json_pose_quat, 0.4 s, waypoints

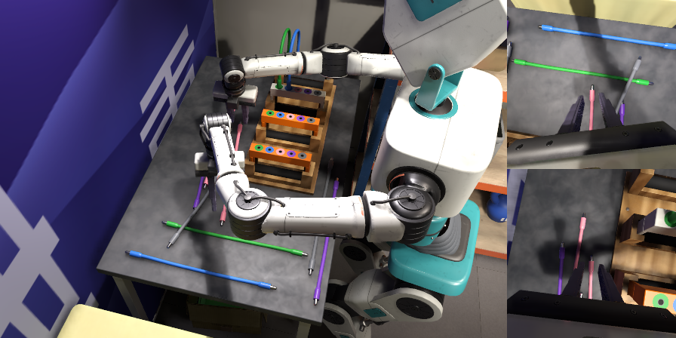R 611 -149 56, 5 -24 -97, -98 -21 0, 33. L 503 184 57, -12 22 -97, 88 47 0, 36. Base. Camera 111 833 1120, 27 -58 -77, -91 -42 0
{"right": {"position": [0.611, -0.149, 0.056], "rotation": [0.077, 0.772, -0.624, 0.097], "gripper": 0.033}, "left": {"position": [0.503, 0.184, 0.057], "rotation": [0.109, -0.511, -0.850, -0.066], "gripper": 0.036}, "base": [0.000, 0.000, 0.000]}

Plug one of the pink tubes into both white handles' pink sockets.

{"right": {"position": [0.611, -0.146, 0.015], "rotation": [0.078, 0.767, -0.630, 0.097]}, "left": {"position": [0.503, 0.185, 0.016], "rotation": [0.109, -0.507, -0.852, -0.066]}}
